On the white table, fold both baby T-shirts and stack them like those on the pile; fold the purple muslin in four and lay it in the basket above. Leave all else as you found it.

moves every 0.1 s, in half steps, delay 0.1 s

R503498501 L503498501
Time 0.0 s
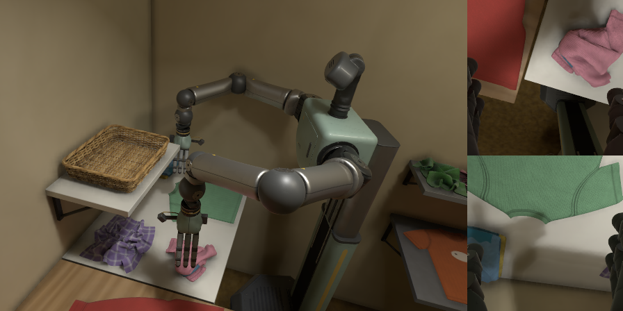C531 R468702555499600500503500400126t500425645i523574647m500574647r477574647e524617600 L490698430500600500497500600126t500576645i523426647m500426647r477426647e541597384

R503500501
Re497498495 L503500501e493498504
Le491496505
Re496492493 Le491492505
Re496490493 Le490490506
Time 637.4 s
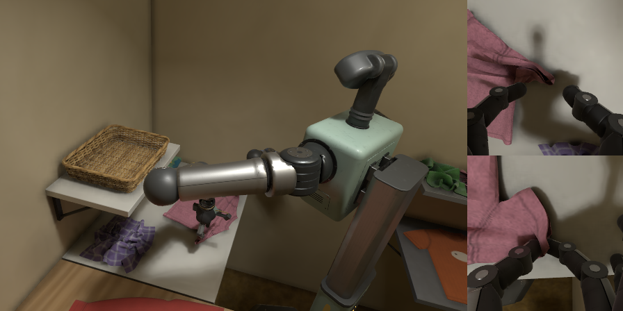C531 R538746565477597506522499598000t500488645i523578645m500504647r477578645e625692524 L504729477503599514467514407037t500528645i523398629m500473646r477397629e475622408

L499502503500536504500t500492498i500502502m500511497r500503502
L499502503501536506500t500499500i500499500m500500501r500501500
L499502503501534506500t500499500m500501500r500499500
L501502502500534504500t500491498i500503503m500513497r500502502
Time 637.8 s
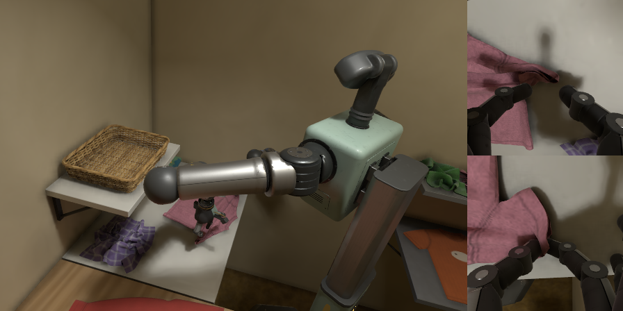C531 R538746565477597506522499598000t500488644i523578645m500504647r477578645e625692524 L503730478503599513444513418028t500524644i523398629m500478646r477399630e474622409

L501502502500534504500t500500501i500501500m500500501r500499499
L499504503500536504500t500495499i500502501m500507498r500501501
L499504503502534503500t500504501i500499499m500493502r500498498e498494508
L499502503503534505500i500496496
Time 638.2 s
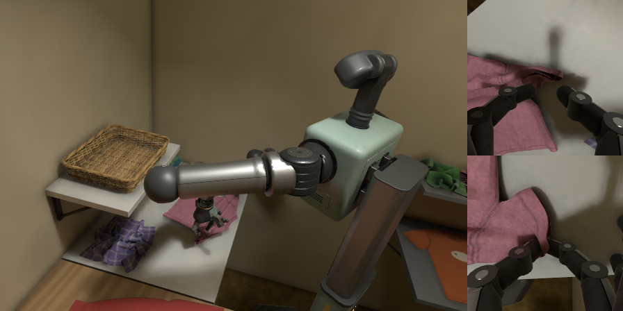C531 R538746565477597506522499598000t500488644i523578645m500504647r477578645e625692524 L503731478503599513424511436020t500521644i523402633m500483645r477399630e474622410

L499500503501536506500t500504501i500496496
L499502503500536504500i500496496
L499504503500534504500i500498498
L499504503500534504500
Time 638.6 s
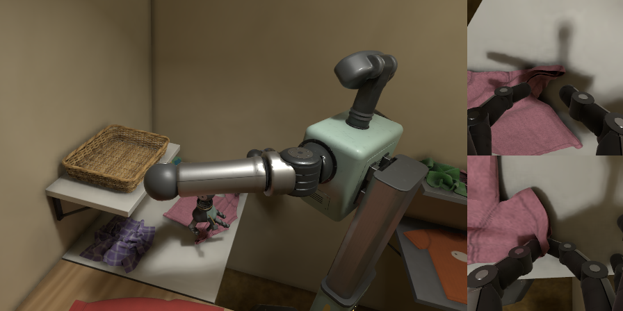C531 R538746565477597506522499598000t500488644i523578645m500504647r477578645e625692524 L502732479503599513410509458029t500524645i523401633m500478646r477398629e474621411

L499502503500534504500
L499502503502534503500i500498498
L501504502502536503500
L500504500499534503500
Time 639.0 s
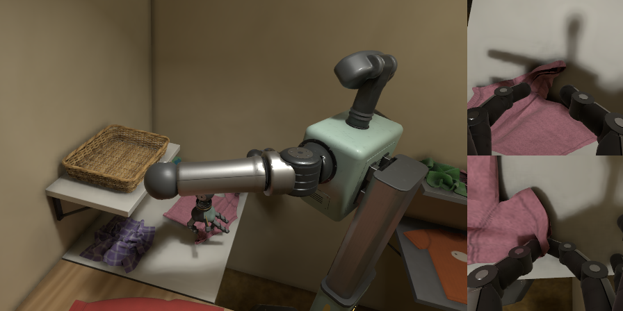C531 R538746565477597506522499598000t500488644i523578645m500504647r477578645e625692524 L501733479504599513402506482029t500524645i523403634m500478646r477398629e474621412

L501504502499534503500i500498498e498494517
L499504503499534503500
L499504503501536502500i500497497
L501504502501536502500
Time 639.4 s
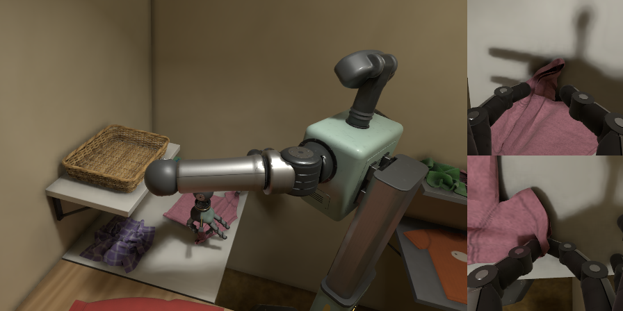C531 R538746565477597506522499598000t500488644i523578645m500504647r477578645e625692524 L501734480505599512400504509029t500524645i523405636m500478646r477398629e474620415

L500504500499534503500i500495496
L500504500498534501500
L501506502498534501500
L501506502501534502500i500496496
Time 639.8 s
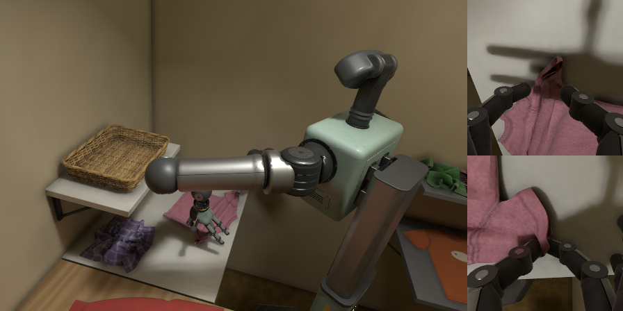C531 R538746565477597506522499598000t500488644i523578645m500504647r477578645e626692524 L500736480507599510406503534029t500524645i523402633m500478646r477398629e473620416

L501504502501534502500i500496496e498492517
L500504500499534503500
L499504503499534503500i500497498
L499504503499534503500
